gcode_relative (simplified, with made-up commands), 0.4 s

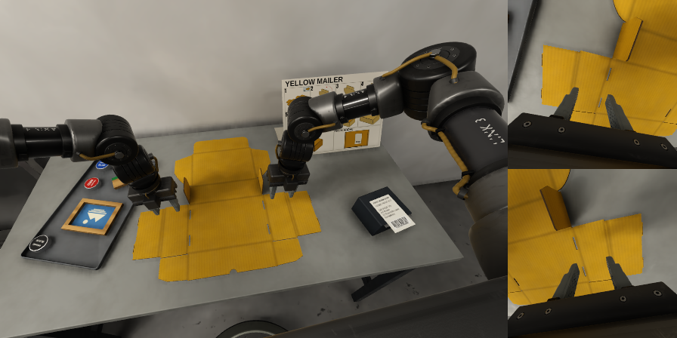R 508 -184 99, 0 9 -100, -5 -99 -9, 50. L 526 167 100, 0 -8 -100, -5 -100 8, 50. Base. Head -12 50. Camera 125 -15 712, 63 -13 -77, -20 -98 0

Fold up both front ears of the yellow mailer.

T1 G91 G1 X-89.4 Y-12.3 Z-24.7 A-0.2 B-0.1 C0.1 S50.2
T2 G91 G1 X-87.6 Y21.9 Z-24.7
